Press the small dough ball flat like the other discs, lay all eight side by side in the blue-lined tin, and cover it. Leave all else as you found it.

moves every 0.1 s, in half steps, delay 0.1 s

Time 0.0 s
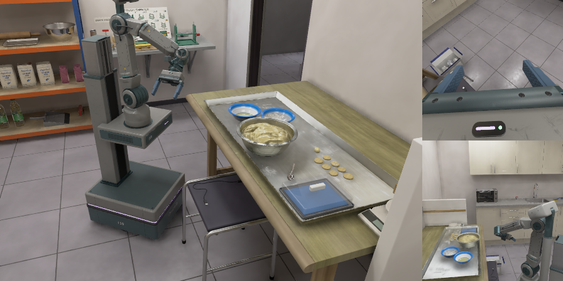C530 R443659627467561428410502543110e387591699

hold
R500496500
R500486500e500486500
R500472500e500470500
R500458500e500458500
R500450500e498456500
R500444500e497456503
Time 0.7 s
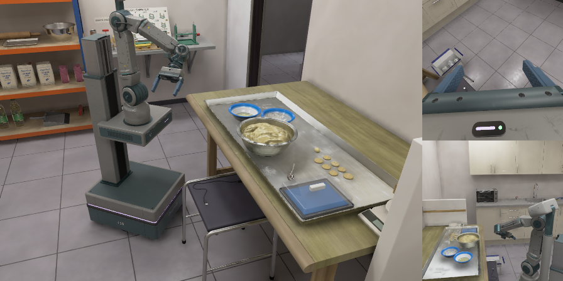C530 R444652627467561428410502543110e386584699

R500450500e498456500
R500456500e500456500
R500458498e502456500
R500456498e500456500
R500456500e500456500
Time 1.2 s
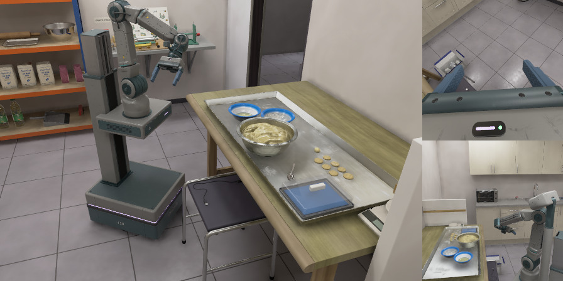C530 R443640627467561428410502543110e386572700

R500456500e500456500
R500458500e500456500
R500458500e500456500
R500456500e500456500
R500458500e502456500
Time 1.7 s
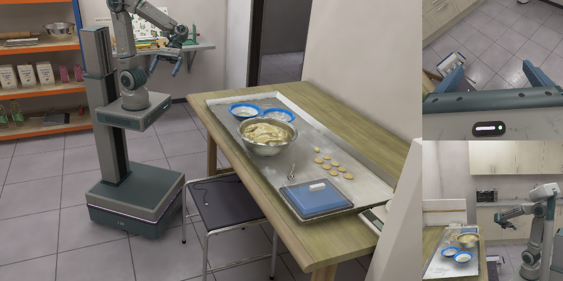C530 R444629627467561428410502543110e386561700

R500468500e503456497
R500482500e505468497
hold
hold
hold
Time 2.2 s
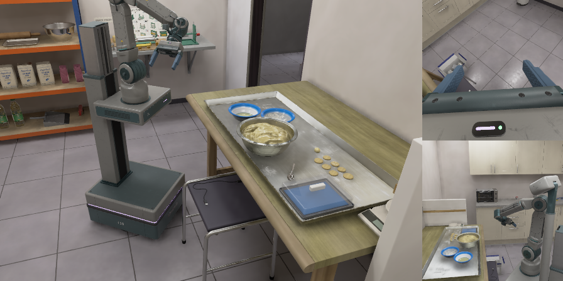C530 R444623627467561428410502543110e387555699

hold
hold
R500498498
R500496490497500497500
R498492474492500493500
R494486456488500490500
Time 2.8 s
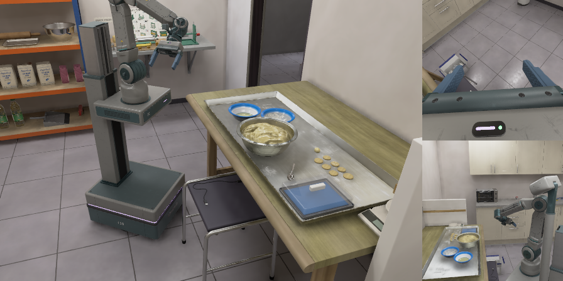C530 R443622625468560426410505543110e386555699

R493478440482498485500
R490468424479496480500
R483462414475496479500
R477456403472494477500e479504505
R467450399471490478500e475504508
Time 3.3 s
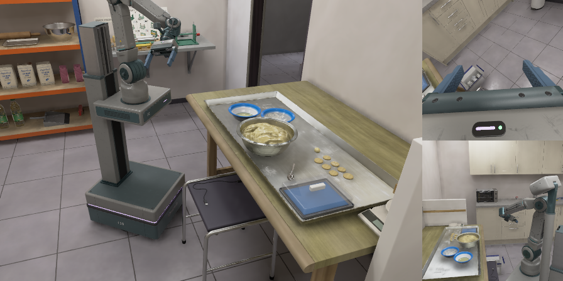C530 R440616608478551417411524539110e384555701

R457446399471488478500e472504512
R446448405471486480500e473506518
R438454413475484481500e472508521
R426462424480482484500
R417474438487478487500
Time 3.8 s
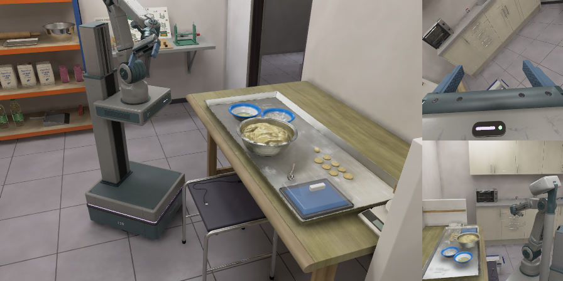C530 R428603584496533406414547520110e378557704

R421490458494474489500e469510527
R444498480502470491500e473510526
R485498499508464492500e482508522
R531494512511456494500e493506516
R567496526511448502500e506500507
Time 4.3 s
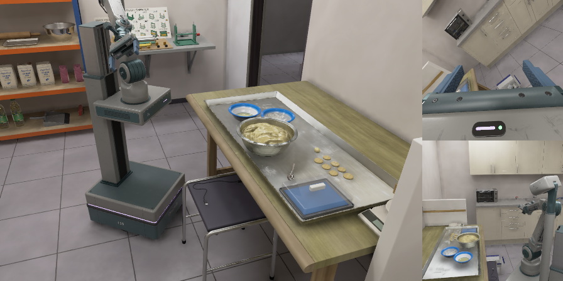C530 R417601578527533410416555495110e371559711

R600510544510436525500e516496499
R614534563506426546500e522492489
R606556573505424558500e523492485
R582564576505430558500e523492483
R557564573506438556500e521494485
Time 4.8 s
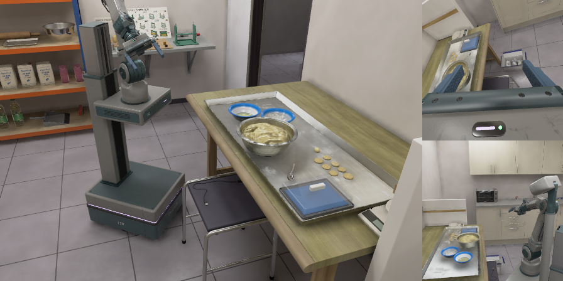C530 R439608591556552436417529452110e375558709

R534560568509446549500e519494486
R517554558509456543500e515494486
R504544546508464537500
R500532535506472529500
R497522523505482521500
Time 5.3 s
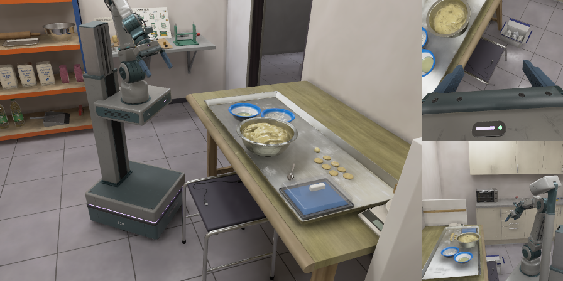C530 R445623607550579464438502421110e380556706

R497512513503490512500
hold
hold
R500500500500500500500
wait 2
B500500496
B500500488
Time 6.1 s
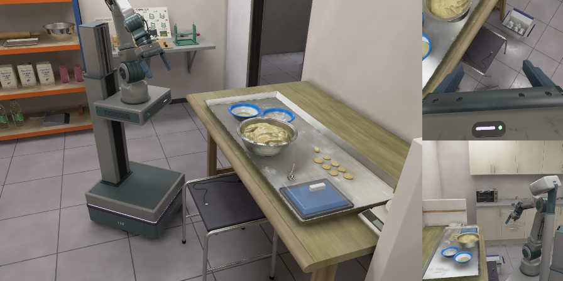C530 R444624608547582467442500419110e381556705

B500500477
B500500467
R500500498 B500500459
B500500452
B500500444
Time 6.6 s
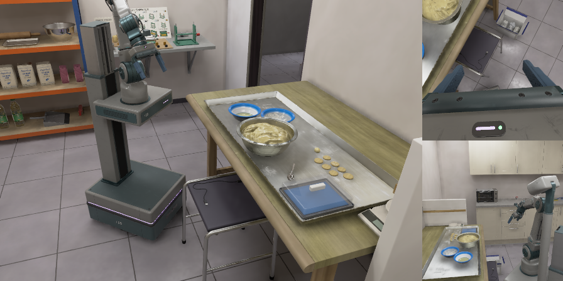C530 R435624602543582462434500425110e382556705

B500500437
B500500431
R498500500 B500500425
B500500420
B500500416
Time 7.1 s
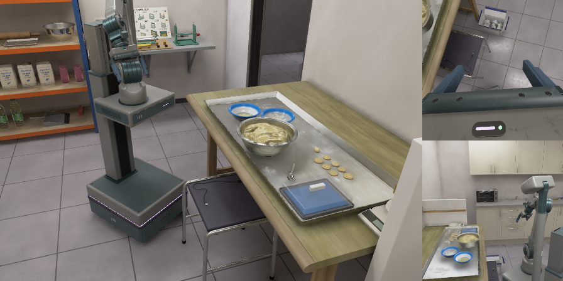C530 R412624592533582453418500442110e384556705

B500500414
R500500498 B500500412
B500500411
B500500410
B500500412
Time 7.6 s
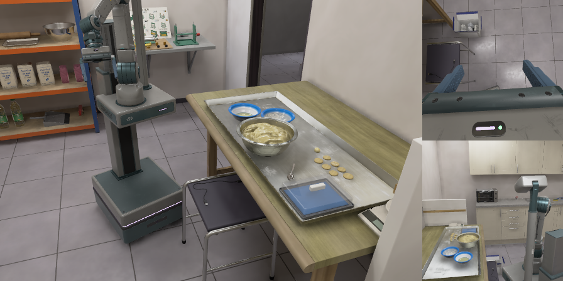C530 R379624588518582445405500469110e386556704

B500500414
B500500418
B500500421
B500500427
B500500433
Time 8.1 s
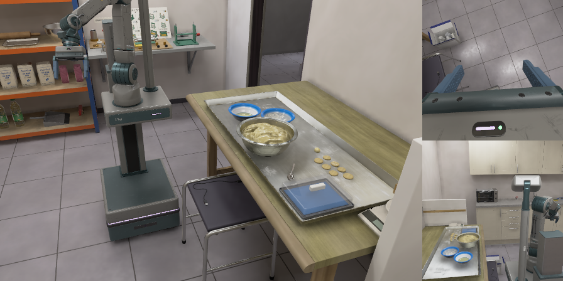C530 R350624592503582443400500495110e388556702

B500500440
B500500447
R502500500 B500500455
B500500464
B500500472
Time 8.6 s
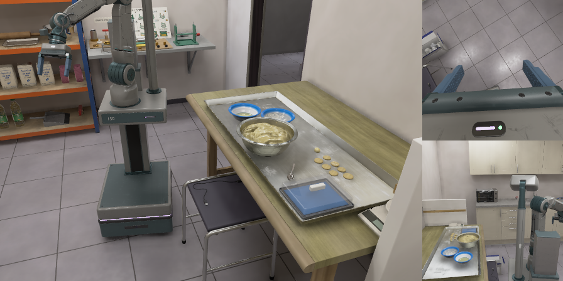C530 R330624601491582443401500516110e389556701

B500500481
B500500491
R502500500
hold
hold
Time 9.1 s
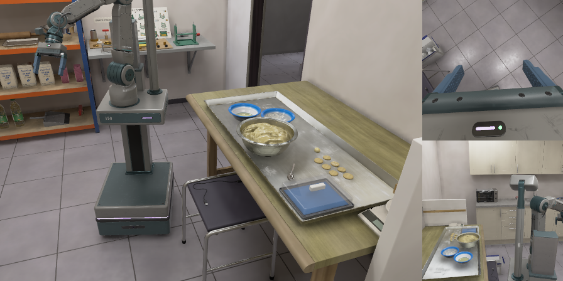C530 R324624604487582444402500522110e389556700

hold
B501500500
B508500501
B519500503
B532500506
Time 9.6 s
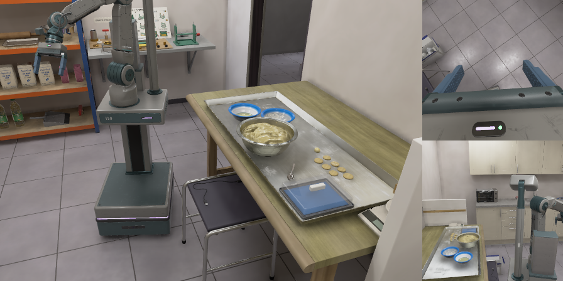C530 R325624604488582444402500522110e389556700

B543500509
B553501512
B561501513
B566501514
B569501512
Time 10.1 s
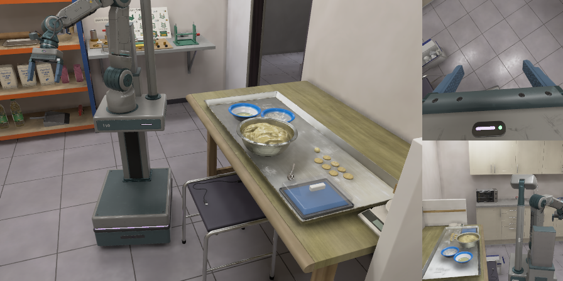C530 R330624575490582443402500518110e391556671

B570501514
B569501513
B564501512
B557501511
B549501509
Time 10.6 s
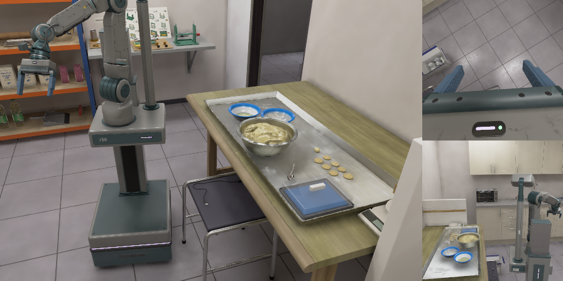C530 R338624539492582443401500514110e394556638

B539500507
B528500505
B515500503
hold
hold
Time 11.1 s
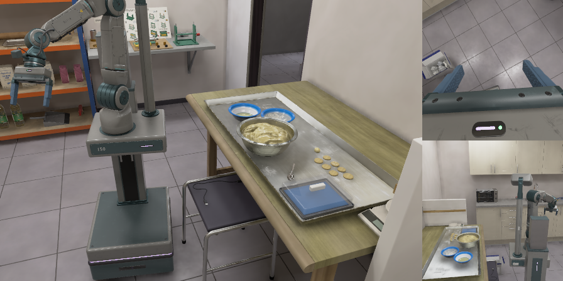C530 R342624522493582443401500512110e396556625

hold
hold
hold
hold
hold
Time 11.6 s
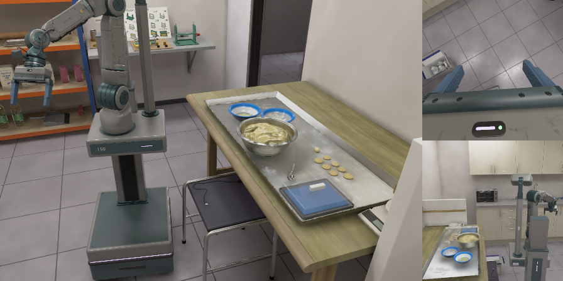C530 R342624523493582443401500511110e396556626

B502500505
B506500513
B512500525
R502500498 B517501535
B522501545
B526501553
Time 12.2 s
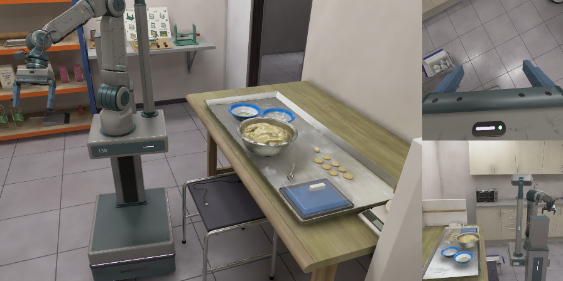C530 R348624516497582443400500506110e396556622

B529502560
R502500498 B532502568
R502500500 B536502573
B539503577
B540503582
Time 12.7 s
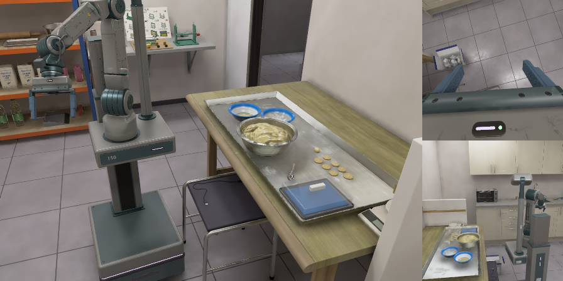C530 R379624493511582444402500481110e401556606

B541503586
B542503585
B542504586
R502500500 B541504586
B540504582
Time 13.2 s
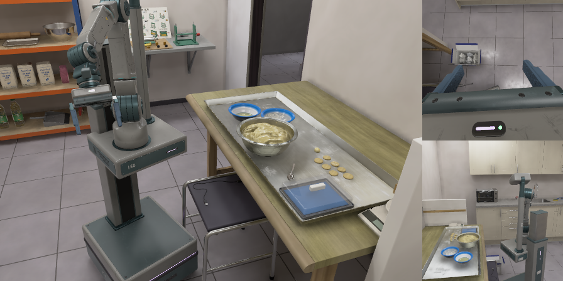C530 R420624477526582449411500455110e409556593

B539503577
B536503572
B533503567
B530502562
R498500500 B527502552
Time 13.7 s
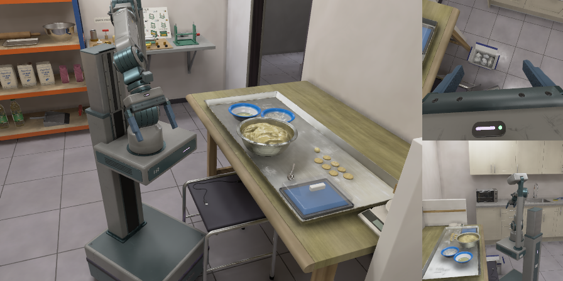C530 R464624473539582458426500432110e421556581

B522502544
B517501536
B512501526
B508501516
R498500498
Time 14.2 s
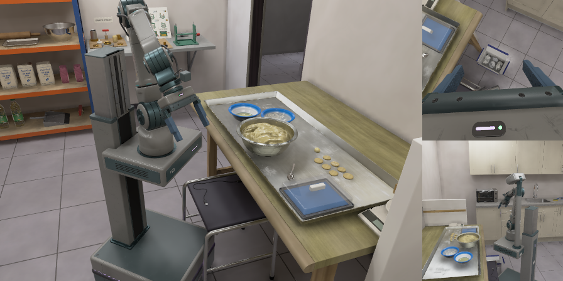C530 R488624475545582464438500422110e430556575

hold
hold
hold
R504502501500500500460 B500500500
R519510504500494500460
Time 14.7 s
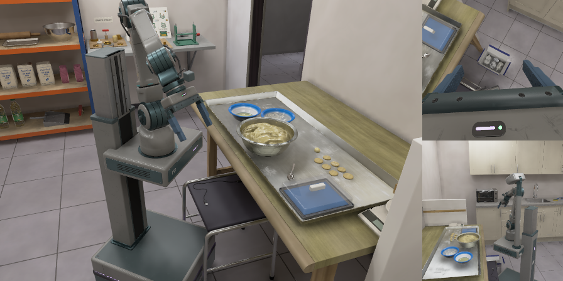C530 R489624475545582464438500422110e430556575

R541522509500488502460e521494485
R567536514500480502470e530492471
R586548520500476502500
R595552524500472502500
R597554524500472502500
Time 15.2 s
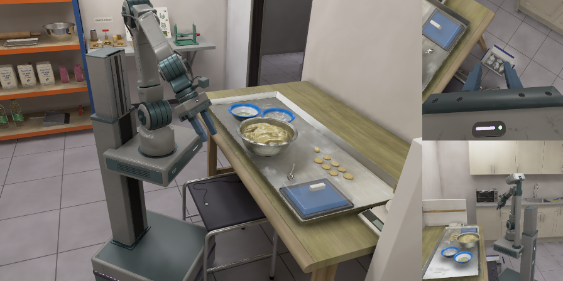C530 R503632478549583472450500413040e437555567

R597552524500472502500
R597552524500472502500
R597552524500472502500
R597552524500470502500
R595552522500470502500
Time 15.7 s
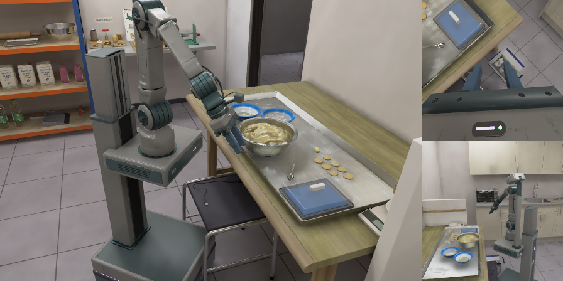C530 R526645484552584483471499404040e448554555

R595552524500472502500
R595552524500472502500
R597552524500472502500
R595552522498472502500
R595552524498472502500
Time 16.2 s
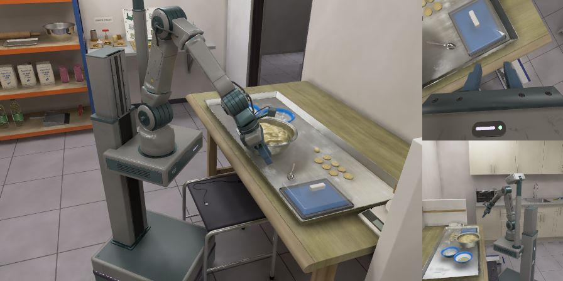C530 R550658490552585497496499400040e466559541

R595552524500472502500
R595552522500472502500
R593552523500472502500
R589548521500474502500
R569538517500478500500
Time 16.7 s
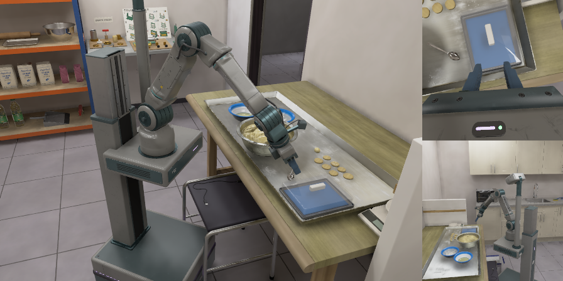C530 R575672496549587510521500402040e487570530

R548526512500486500500
R524512507500492498500
R509504502
hold
hold
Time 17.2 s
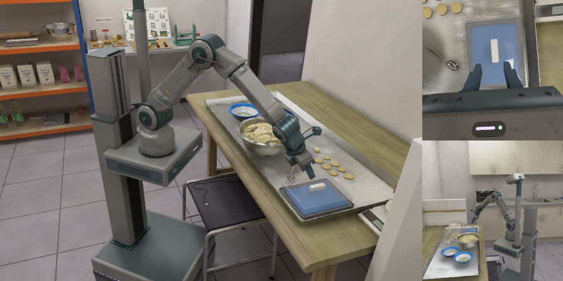C530 R586678498547587516533500405040e496577526

R511514504500500500496
R528530506
R547548510
R556556512
R552554513
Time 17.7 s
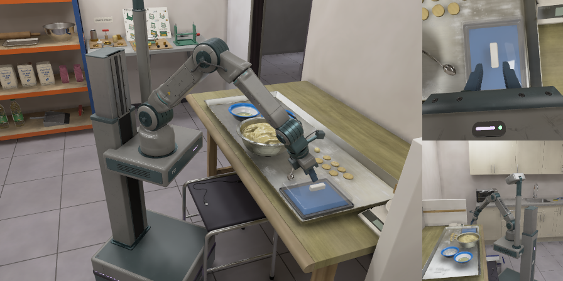C530 R591683499547587516533500405036e500581525

R541546511
R526532509
R515524505
R509512502
hold
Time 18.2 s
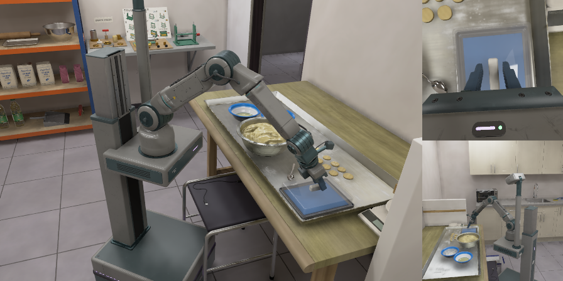C530 R600694502547587516533500405036e510591524

hold
R498500500500500500475
hold
hold
hold
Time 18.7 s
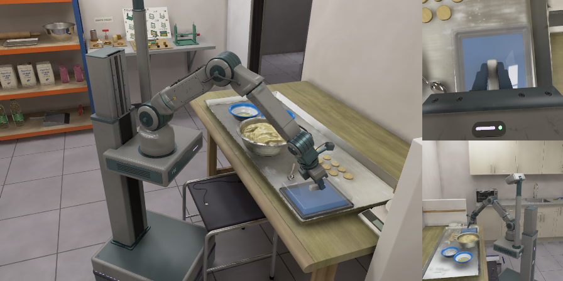C530 R601694502547587516533500405018e510591524

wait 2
R503480503500500500490
R506462511
R516452527500500500500
R526460545
R542474569
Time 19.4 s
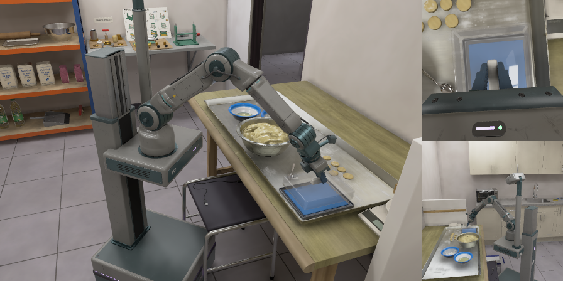C530 R603688505547587516532500405017e509588527

R553488591
R559496602
R560498604e536516572
R559496602
R558494604
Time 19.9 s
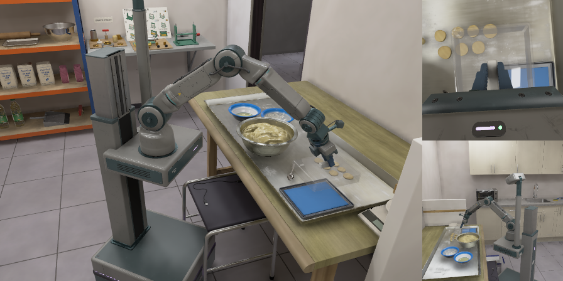C530 R618685531547587516532500405017e517591546

R555496602
R553494603
R550496606e525532578
R543496609
R531498614
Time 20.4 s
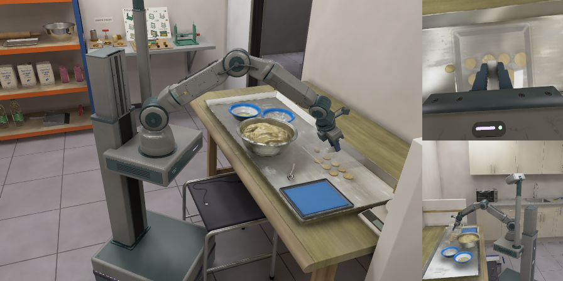C530 R631684558547587516532500405017e524598564

R521498614
R509498615
R497498617
R482498615e480498576
R472498613e474494575
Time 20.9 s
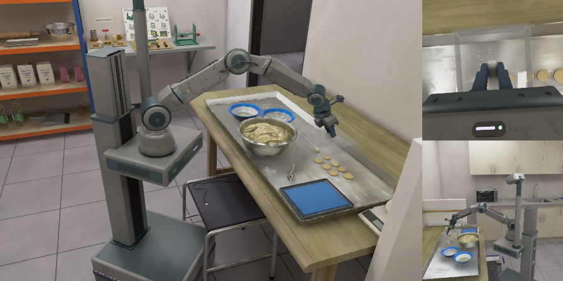C530 R633684585547587516532500405017e524601578

R465500612e469490572
R462500609
R461508593
R461516572
R459526546
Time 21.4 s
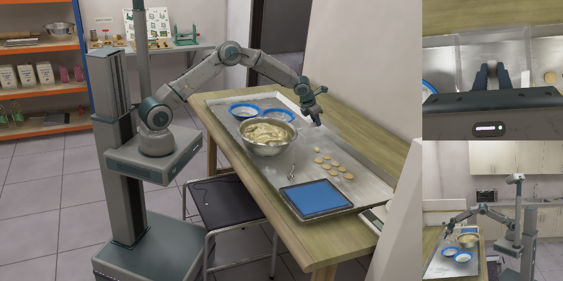C530 R623686613547587516532500405017e515599598

R459532527
R466534514
R477530507
R486524501
R492518500
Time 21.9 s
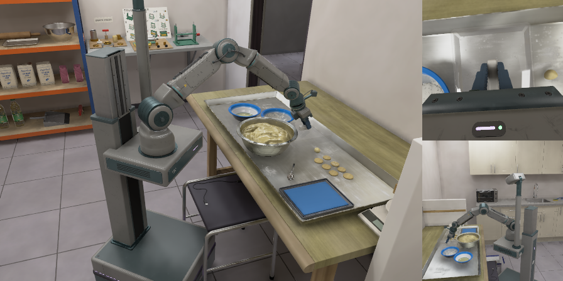C530 R616694617547587516532500405017e513598601

R497510497
hold
R500500500
hold
R500502500500500500513
hold
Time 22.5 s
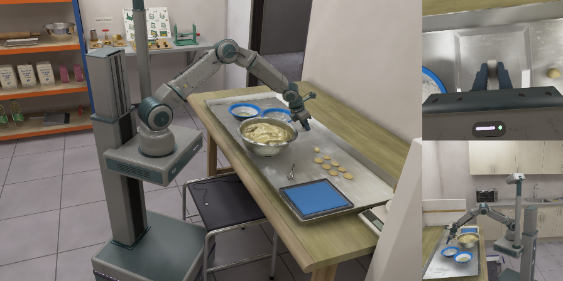C530 R616695617547587516532500405017e514598600

hold
hold
R500496500
R501480494
R503464485500500502500
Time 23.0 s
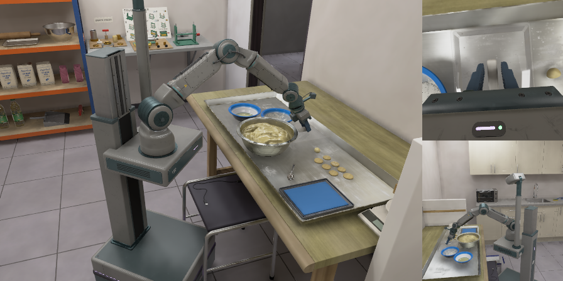C530 R616695617547587516532500405031e513598600

R505462468498500509500
R508474451494500518470
R509490437491500526500
R510502426488500531500
R511508422487500536500e547560479
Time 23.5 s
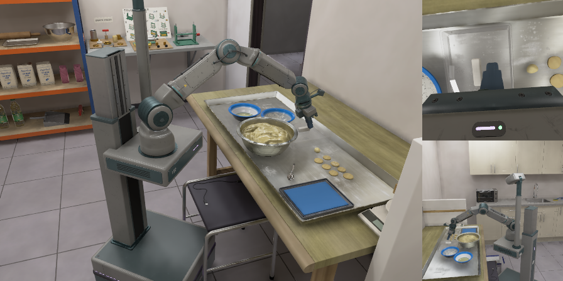C530 R617689606535593512532500405000e515598598

R510512424487500536500e552570474
R508510426489500535500e553582470
R506510427489500533500e554586457
R504510444491500526500e543574456
R502506461494500518500
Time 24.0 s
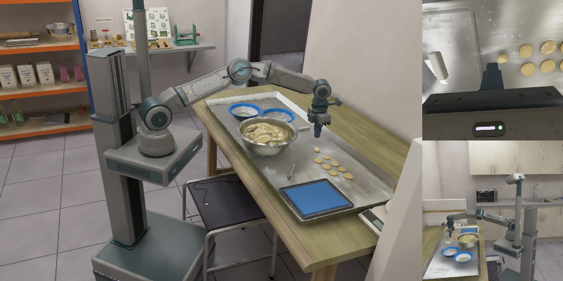C530 R620691587506600502532500405000e528616591

R500502480498500509500
hold
hold
hold
hold
R502518500
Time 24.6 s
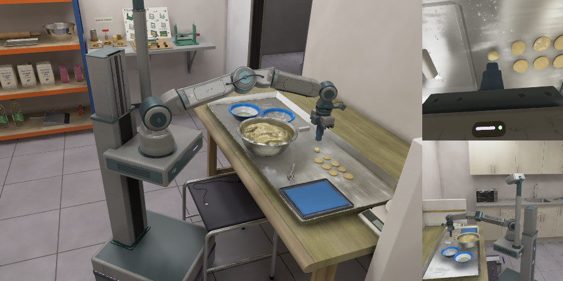C530 R620692583500600500532500405000e532623585

R504538499
R506552499
R504548499
R502536500
R500524500
